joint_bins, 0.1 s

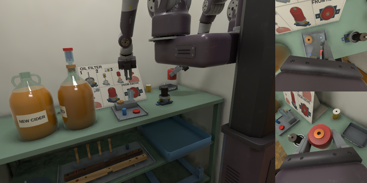R joints 19 30 73 57 -87 -47 -154, 503 -169 173, 49 60 -63, 77 -63 -1, 66. L joints 6 -5 89 69 66 13 87, 447 183 202, 38 -17 -91, -41 -91 0, 12. Torso joints 847. Base. Camera -354 499 361, 87 -40 -28, -43 -90 -6

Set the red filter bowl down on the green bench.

128 139 127 120 130 128 125 158 128 128 128 128 128 128 128 23 128 128 128 128
